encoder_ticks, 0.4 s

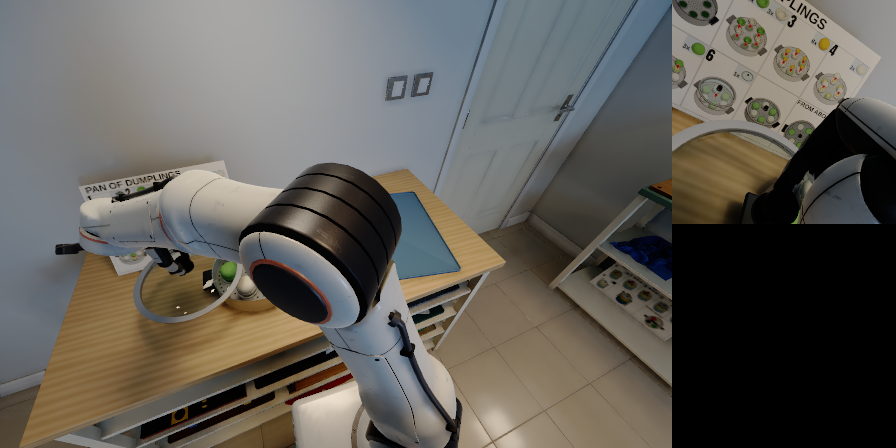R joints -47 17 100 -56 55 64, 552 396 188, 0 1 -100, 99 -11 0, 16, tips 21 39 176, 23 90 178, 10 64 90, -14 60 80, -31 59 73. Torso joints 528. Base. Camera 20 135 748, 69 -21 -70, -29 -96 0
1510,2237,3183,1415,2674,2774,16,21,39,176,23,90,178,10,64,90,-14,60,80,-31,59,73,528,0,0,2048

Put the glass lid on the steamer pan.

1611,2173,3270,1417,2632,2768,1,24,63,170,26,67,170,10,64,90,-14,60,79,-30,59,73,528,0,0,2048
